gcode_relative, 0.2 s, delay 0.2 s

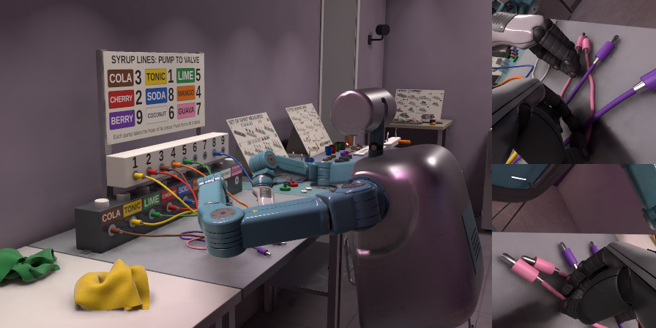R 462 -8 16, 7 6 -100, -50 87 2, 3, tips 15 38 124, 24 56 125, 6 56 125. L 515 89 -2, 9 -3 -100, 8 100 -2, 0, tips 17 -35 106, 20 -50 108, 6 -43 67. Base. Camera -214 1465 520, 44 -88 -18, -89 -45 0

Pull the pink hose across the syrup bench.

T1 G91 G1 X0.0 Y0.0 Z0.0 A0.0 B0.0 C0.0 S3.4
T2 G91 G1 X-15.3 Y20.4 Z20.4 A-0.8 B-1.0 C0.0 S0.0
T2 M100 (middle) 0.0 -1.0 -0.4
